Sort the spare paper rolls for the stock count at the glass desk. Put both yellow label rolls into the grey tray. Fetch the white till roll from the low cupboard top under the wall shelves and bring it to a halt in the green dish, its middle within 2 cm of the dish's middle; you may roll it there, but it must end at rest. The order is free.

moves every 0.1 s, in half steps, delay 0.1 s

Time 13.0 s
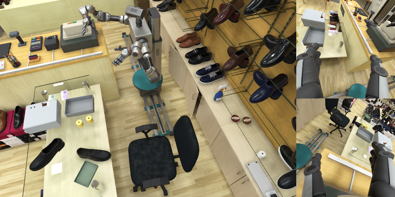C554 R345785663527559423429459443126t500425645i523574647m500574647r477574647e354806769 L420781566412547509498477597126t500576645i523426647m500426647r477426647e503828542

hold
R500494500 L500494500
R500480500e500482500 L500482500e500480500
R500466500e500464500 L500466500e500466500
R502454501e500456500 L502454501e498456499
R500452500e500456497 L502452501e498454499
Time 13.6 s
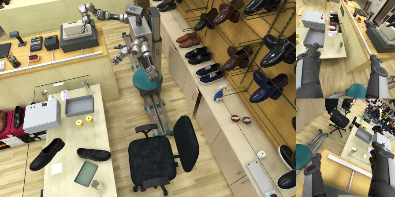C554 R345778663527559423429459443126t500425645i523574647m500574647r477574647e354799768 L420774566412547509498477597126t500576645i523426647m500426647r477426647e503821542

R500456500e500456497 L500456500e500454500
R500464500e500462503 L498464499e502464501
R500478500e499472504 L500476500e503476503
L500492500
hold
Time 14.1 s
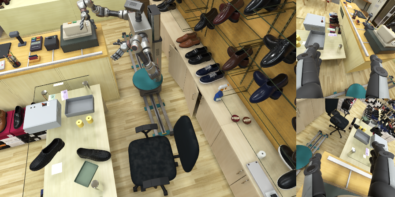C554 R345770663527559423429459444126t500425645i523574647m500574647r477574647e354791769 L420766566412547509498477597126t500576645i523426647m500426647r477426647e503813542

R498500499
hold
hold
L491510482500498500500t500495500i500505500m500505500r500505500
L480522462498494499500t500489500i500511500m500511500r500511500
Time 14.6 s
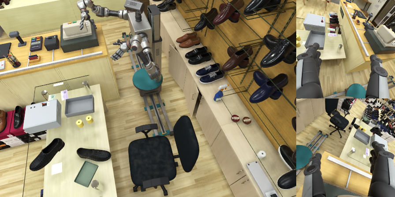C554 R345770663527559423429459444126t500425645i523574647m500574647r477574647e354791769 L419767565412547509497477597126t500574645i523428647m500428647r477428647e503814542

L470534443498490499500t500488500i500512500m500512500r500512500
L466540429498488499500t500490500i500511500m500511500r500511500
L462546421498488499500t500493500i500511500m500511500r500511500
L459548418497488500500t500494500i500509500m500509500r500509500
L459548418496486499500t500494500i500504500m500504500r500504500
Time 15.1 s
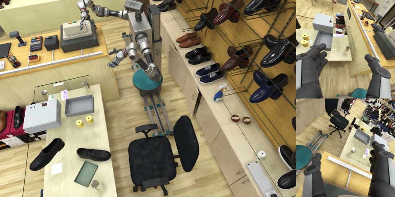C554 R345770663527559423429459444126t500425645i523574647m500574647r477574647e354791769 L409778545412548500488478597097t500560646i523446647m500446647r477446647e504820544

L461548417497484497500t500493500i500503500m500503500r500503500
L459550415498484499500t500501500
L459550415498484499500t500491501i500508500m500508500r500508500
L462548415497484497500t500498499i500501500m500501500r500501500
L463548414497484497500t500493500i500502500m500502500r500502500e503486497
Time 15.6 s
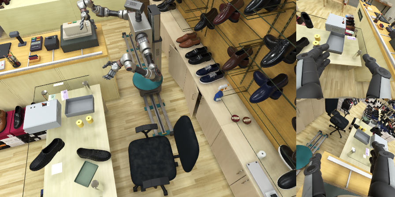C554 R345770663527559423429459444126t500425645i523574647m500574647r477574647e354791769 L398792521415550487474481595084t500553646i523452647m500452647r477452647e504821544

L465548415497482497500t500500499i500497500m500497500r500497500
L465548415497480497500
L466546413497480497500
L467546412497480497500
L470546412497478497500
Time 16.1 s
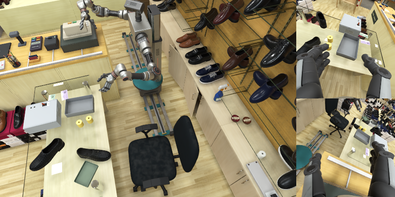C554 R345770663527559423429459444126t500425645i523574647m500574647r477574647e354791769 L388806497420553472458484589086t500553645i523449647m500449647r477449647e502814542

L473546411498478496500
L477546410498476496500
L481546408498472496500
L487544407498468493500
L494540408498466493500
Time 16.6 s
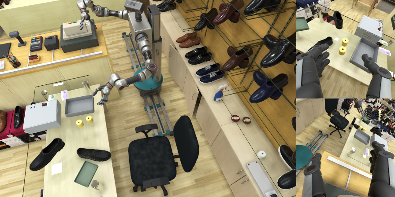C554 R345770663527559423429459444126t500425645i523574647m500574647r477574647e354791769 L383819471432557453437487576086t500553645i523449647m500449647r477449647e494796539

L505534417501464493500
L515530426501464493500e445452500
L528520440501464493500e455466501
L540512453502462491500e472472505
L554502467504462493500e486472504
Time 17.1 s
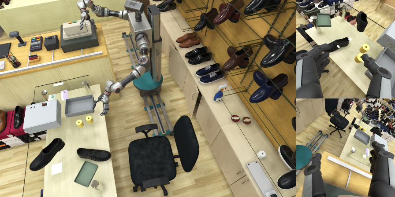C554 R345770663527559423429459443126t500425645i523574647m500574647r477574647e354791769 L389827452455562435414492551086t500553645i523449647m500449647r477449647e482783539

L564496481504462493500e506480505
L575488493504464493500e521488503
L585484502506464492500e537500503
L595476512506464492500e553518503
L597474522505466494500e557552498
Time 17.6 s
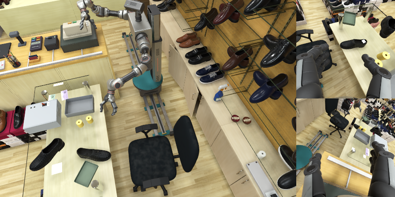C554 R345770663527558423429459443126t500425645i523574647m500574647r477574647e354791769 L412824450483567428402496520086t500553645i523449647m500449647r477449647e490783540

Re500500500 L583476526505472494500e541614495
Re500498500 L567478526504478495500e513640498
L566480524505478497500
L573480528504476495500
L570474528503478497500
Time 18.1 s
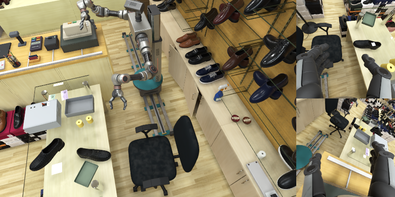C554 R345770663527559423429459443126t500425645i523574647m500574647r477574647e354791769 L433817457501570429400499498086t500553645i523449647m500449647r477449647e496811540

L556482521503484497500e516516506
L535488514503490497500e514494502
L515494507
hold
hold
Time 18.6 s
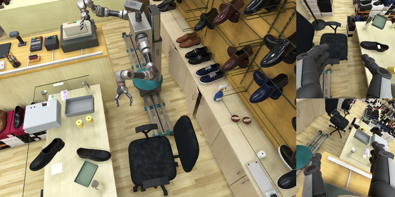C554 R345770663527559423429459443126t500425645i523574647m500574647r477574647e354791769 L441815461507571430401500490086t500553645i523449647m500449647r477449647e499813541

hold
L496500502
L485502503503500500500
L472504508
L467508511506502500500
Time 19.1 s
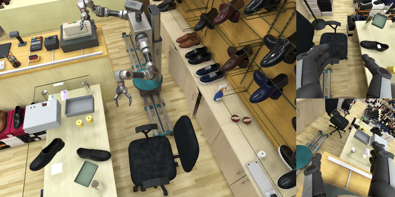C554 R345770663527559423429459443126t500425645i523574647m500574647r477574647e354791769 L438815462508572431401500489086t500553645i523449647m500449647r477449647e498810540

L464510511508502499500
L468512512511498499500
L481514513511492499500
L498512509511486499500e492446501
Re502500501 L516510503511482499500e499438504
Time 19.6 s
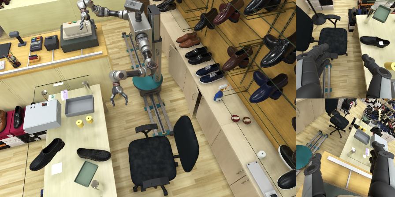C554 R345770663527559423429459443126t500425645i523574647m500574647r477574647e354791769 L432819465513578439401503484086t500553645i523449647m500449647r477449647e495795539

L538506498510476501500e506430508
L559500492509470502500e511430512
L572496490507466504500e514434514
L580490489505464504500e517442517
L582486491502464504500e517448517
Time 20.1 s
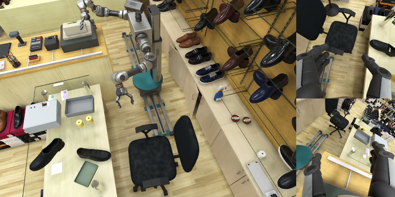C554 R345770663527559423429459444126t500425645i523574647m500574647r477574647e354791769 L448818463527582450410502456086t500553645i523449647m500449647r477449647e499776543

L579484491500466506500e517456517
L569482493500470506500e515464516
L554486496500478503500e511474512
L534490497499486502500e506482508
L515496497
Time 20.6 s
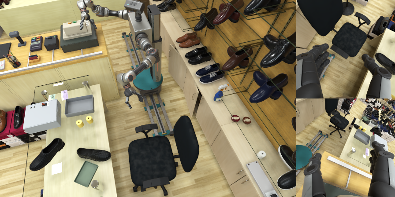C554 R345770663527559423429459444126t500425645i523574647m500574647r477574647e354791769 L465815462535583457423499436086t500553645i523449647m500449647r477449647e502767547

hold
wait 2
B500502501
B500507504
B500513508
B500520511
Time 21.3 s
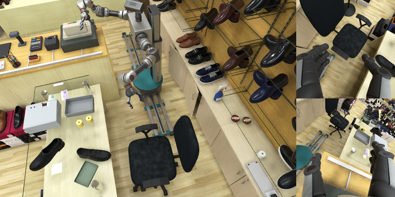C554 R346770660527558424429459443126t500425645i523574647m500574647r477574647e354791765 L468814460535583457424499435086t500553645i523449647m500449647r477449647e505767544

B500528515
B501534518
B501539522
B501545525
B504550527
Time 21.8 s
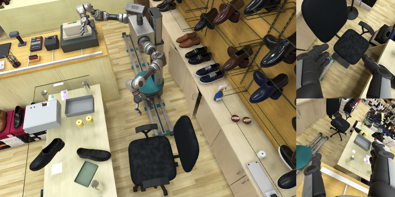C554 R353770633533558426433459438126t500425645i523574647m500574647r477574647e354791736 L489814442538583460429499430086t500553645i523449647m500449647r477449647e522767527

B505555529
B505559532
B508562534
B511564536
B512567536
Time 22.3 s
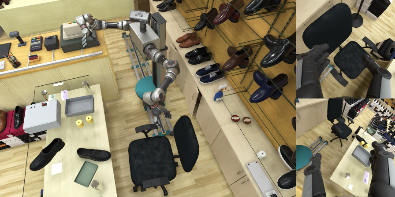C554 R369770586541559430441459430126t500425645i523574647m500574647r477574647e356790686 L527814413543583465438498422086t500553645i523449647m500449647r477449647e549767501

B514568537
B517568538
B518567538
B520566537
B522564536
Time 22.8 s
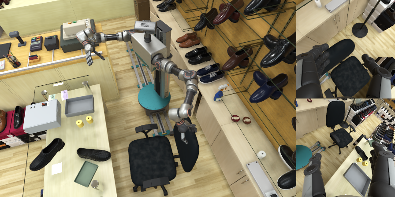C554 R389770531551559437452459422126t500425645i523574647m500574647r477574647e362791628 L571815382547583471450499413086t500553645i523449647m500449647r477449647e580767473

B523561535
B523558533
B523554532
B523549530
B522544527
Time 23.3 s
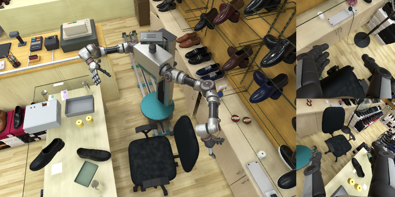C554 R410770482559559445463459417126t500425645i523574647m500574647r477574647e369790576 L610815359551583478462499408086t500553645i523449647m500449647r477449647e605767450

B521539524
B519534521
B516529518
B513523515
B511516511
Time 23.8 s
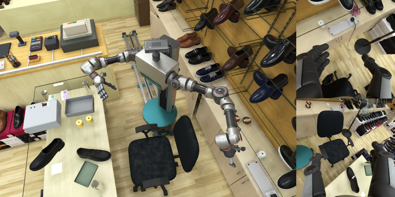C554 R424770452563559450470459414126t500425645i523574647m500574647r477574647e375790545 L633815346552583482470499405086t500553645i523449647m500449647r477449647e620767438

B507511507
B503506504
hold
hold
hold
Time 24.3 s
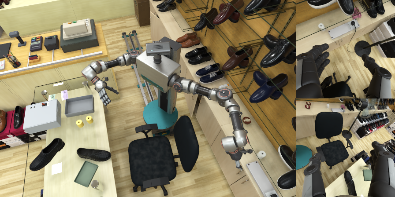C554 R427770446564559451472459413126t500425645i523574647m500574647r477574647e376791539 L639815344553583483472499404086t500553645i523449647m500449647r477449647e622767436

hold
hold
hold
hold
L500502500t500499500
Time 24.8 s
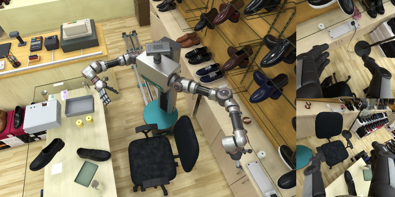C554 R427770446564559451471459413126t500425645i523574647m500574647r477574647e376791539 L639814344553583483472499404086t500553645i523449647m500449647r477449647e622767436

L498520496500500497500i500501500m500501500r500501500
L498542496
L501562514498500496500
L506574539500498494500
L509576557500500494500
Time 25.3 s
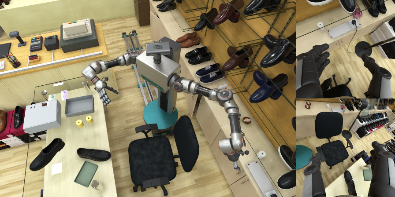C554 R427770446564559451472459413126t500425645i523574647m500574647r477574647e376791539 L639827348556581483472499404085t500552645i523450647m500450647r477450647e625769438

L511576564500500494500
L514578570500500494500
L518576571500502494500
L523574569498502493500
L527572567498500490500
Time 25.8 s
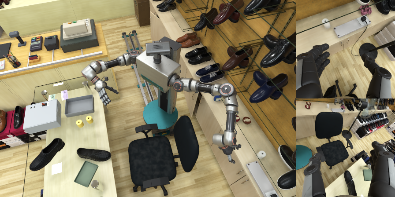C554 R427770446565558451471459413126t500425645i523574647m500574647r477574647e376791539 L644849367561577480471499404085t500552645i523450647m500450647r477450647e629764448

L532572564499500489500
L536572562498500487500
L543574560497500485500
L550572556496500483500
L555570549494500479500
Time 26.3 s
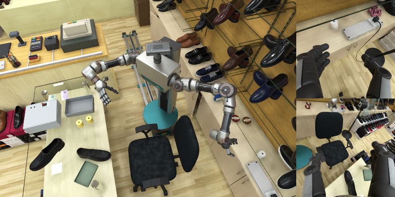C554 R427770446564559451471459414126t500425645i523574647m500574647r477574647e376791539 L655869384571567478470499404085t500552645i523450647m500450647r477450647e629765447

L562568542492500475500e502548473
L569566533492500472500
L574562524493500471500
L574554515493500471500
L569544506492500472500
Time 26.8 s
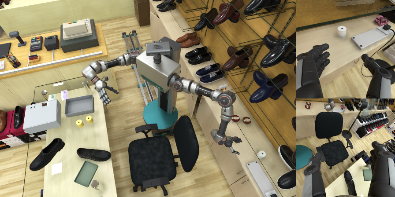C554 R427770446564559451471459414126t500425645i523574647m500574647r477574647e376791539 L675886392585545473470500405085t500552645i523450647m500450647r477450647e629782437

L564536496491500474500
L562530492492500475500
L562526489492498475500
L556524487491498477500
L544518488493500481500
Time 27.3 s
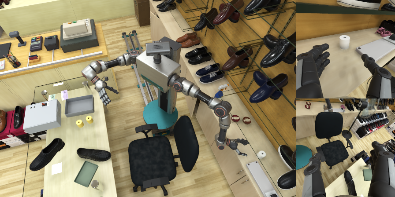C554 R427770446564559451471459414126t500425645i523574647m500574647r477574647e376791539 L692895390593522470470499405085t500552645i523450647m500450647r477450647e625802431

L533512492496500486500
L518506494
L504502498500498497500
hold
hold
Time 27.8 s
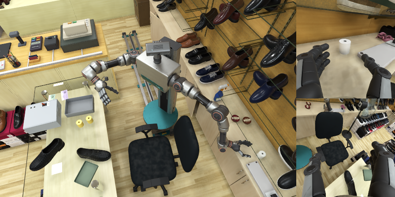C554 R427770446564559451471459413126t500425645i523574647m500574647r477574647e376791539 L697896389594515471470500404085t500552645i523450647m500450647r477450647e624809430

L515510497t500498500i500502500m500502500r500502500
L532518493500500497500i500501500m500501500r500501500
L543518489t500493500i500503500m500503500r500503500
L547512488t500497500i500504500m500504500r500504500
L550506487t500497500i500502500m500502500r500502500
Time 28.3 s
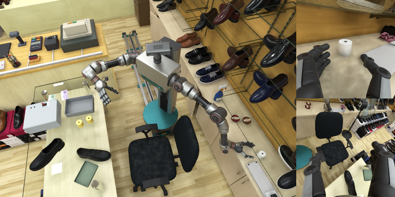C554 R427770446564559451471459413126t500425645i523574647m500574647r477574647e376791539 L706900387595514471471500404078t500548645i523452647m500452647r477452647e622817429

L551504483t500501500i500501500m500501500r500501500
L547504485t500499500i500501500m500501500r500501500
L542504488t500494500i500504500m500504500r500504500
L535502490t500499500i500501500m500501500r500501500
L528500489t500495500i500503500m500503500r500503500
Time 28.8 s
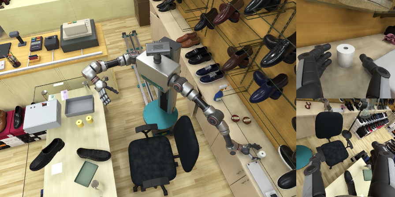C554 R427770446564559451471459413126t500425645i523574647m500574647r477574647e376791539 L718901383595514471470500404073t500545645i523455647m500455647r477455647e619828431

L525500492t500498500i500504500m500504500r500504500
L522502493t500493500i500510500m500510500r500510500
L514500496t500489500i500512500m500512500r500512500
Lt500489500i500512500m500512500r500512500
Lt500488500i500511500m500511500r500511500
